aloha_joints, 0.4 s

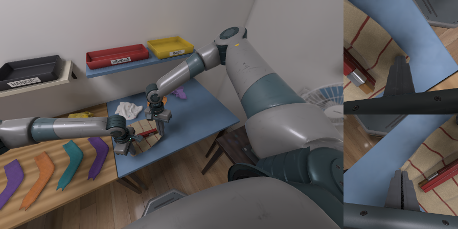R joints 100 26 -122 114 98 -63 -54, 476 -113 75, -17 0 -99, 69 71 -12, 2. L joints 81 25 -108 120 71 -75 -20, 453 70 15, 0 0 -100, -88 47 0, 0. Torso joints 708. Base. Head -23 49. Camera 128 -30 649, 60 -25 -76, -38 -92 0
[1.413, 0.443, -1.885, 2.091, 1.246, -1.317, -0.353, 0.00, 1.747, 0.456, -2.128, 1.995, 1.708, -1.094, -0.941, 0.01, 0.708, 0.000, 0.000, 0.000, -0.395, 0.858]

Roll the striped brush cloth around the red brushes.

[1.442, 0.461, -1.849, 2.124, 1.289, -1.350, -0.257, 0.00, 1.747, 0.456, -2.128, 1.995, 1.708, -1.094, -0.941, 0.00, 0.708, 0.000, 0.000, 0.000, -0.395, 0.858]
